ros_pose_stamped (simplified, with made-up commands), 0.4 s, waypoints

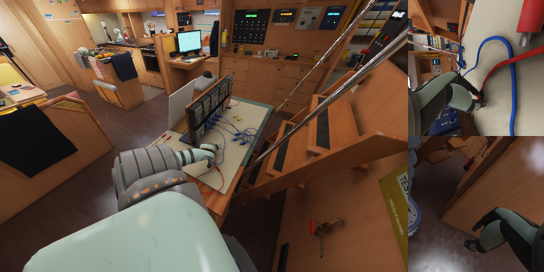R 132 -340 610, 0 0 -100, 99 17 0, 13, tips 13 22 105, 13 57 105, 6 37 62. L 346 567 843, 0 67 -74, -100 -1 -1, 1, tips 12 -30 105, 13 -52 107, 5 -36 62. Base. Head 62 42. Camera 45 73 1488, 33 66 -68, 88 -47 -3
right_pose: {position: {x: 0.1315, y: -0.3396, z: 0.6099}, orientation: {x: 0.645, y: 0.764, z: -0.002, w: 0.001}}
right_gripper: {position: 0.0128}
right_thumb: {thumb_x: 0.0126, thumb_y: 0.0216, thumb_z: 0.1046}
right_index: {index_x: 0.0128, index_y: 0.0572, index_z: 0.1051}
right_middle: {middle_x: 0.0057, middle_y: 0.0367, middle_z: 0.0618}
left_pose: {position: {x: 0.3456, y: 0.5669, z: 0.8433}, orientation: {x: -0.663, y: 0.656, z: 0.253, w: 0.257}}
left_gripper: {position: 0.0013}
left_thumb: {thumb_x: 0.0123, thumb_y: -0.0304, thumb_z: 0.1050}
left_index: {index_x: 0.0126, index_y: -0.0524, index_z: 0.1071}
left_middle: {middle_x: 0.0048, middle_y: -0.0363, middle_z: 0.0619}
base: {forward: 0.0000, left: 0.0000, turn_left: 0.000}
head: {pan: 1.084, tilt: 0.731}

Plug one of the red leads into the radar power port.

right_pose: {position: {x: 0.1315, y: -0.3394, z: 0.6101}, orientation: {x: 0.645, y: 0.764, z: -0.002, w: 0.001}}
right_thumb: {thumb_x: 0.0125, thumb_y: 0.0209, thumb_z: 0.1046}
right_index: {index_x: 0.0125, index_y: 0.0573, index_z: 0.1056}
right_middle: {middle_x: 0.0056, middle_y: 0.0367, middle_z: 0.0619}
left_pose: {position: {x: 0.3440, y: 0.5677, z: 0.8404}, orientation: {x: -0.664, y: 0.657, z: 0.254, w: 0.253}}
left_gripper: {position: 0.0000}
left_thumb: {thumb_x: 0.0133, thumb_y: -0.0414, thumb_z: 0.1010}
left_index: {index_x: 0.0155, index_y: -0.0344, index_z: 0.1011}
left_middle: {middle_x: 0.0055, middle_y: -0.0364, middle_z: 0.0567}
base: {forward: -0.0001, left: 0.0001, turn_left: 0.000}
